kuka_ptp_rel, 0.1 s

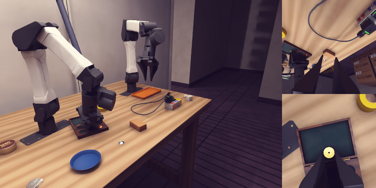R joints 24 -1 137 60 73 46, 152 -171 24, -36 17 -92, 42 91 0, 24. L joints 32 -3 99 64 71 -44, 307 114 162, 9 -45 -89, 98 19 1, 27. Camera 742 -615 383, -52 79 -33, 84 55 -2

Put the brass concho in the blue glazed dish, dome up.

R: PTP_REL {A1 0.75, A2 -1.79, A3 -0.63, A4 1.16, A5 0.93, A6 0.36}
R: GRIP(23.8)
L: GRIP(27.5)
